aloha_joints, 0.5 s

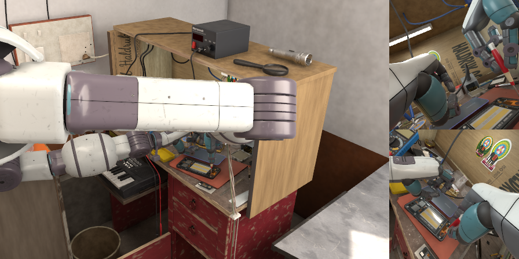R joints 102 33 -117 94 47 -28 56, 749 -17 858, 3 6 -100, 81 58 6, 0, tips 21 44 153, 25 70 155, 9 56 79. L joints 25 15 -20 92 -18 -11 43, 793 100 829, 71 -25 -65, -66 5 -75, 0, tips 24 -45 133, 27 -72 135, 9 -54 93. Torso joints 524. Base. Camera -74 -853 1592, 58 66 -47, 76 -65 3
[0.438, 0.257, -0.347, 1.606, -0.320, -0.200, 0.743, 0.00, 0.024, -0.045, 0.133, 0.027, -0.072, 0.135, 0.009, -0.054, 0.093, 1.780, 0.574, -2.036, 1.638, 0.828, -0.496, 0.969, 0.00, 0.021, 0.044, 0.153, 0.025, 0.070, 0.155, 0.009, 0.056, 0.079, 0.524, 0.000, 0.000, 0.000]

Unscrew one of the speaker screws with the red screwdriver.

[0.437, 0.257, -0.346, 1.604, -0.320, -0.198, 0.743, 0.00, 0.024, -0.045, 0.133, 0.027, -0.072, 0.136, 0.008, -0.054, 0.092, 1.663, 0.581, -1.874, 1.713, 0.591, -0.862, 1.377, 0.00, 0.024, 0.057, 0.149, 0.026, 0.056, 0.150, 0.009, 0.056, 0.079, 0.524, 0.000, 0.000, 0.000]
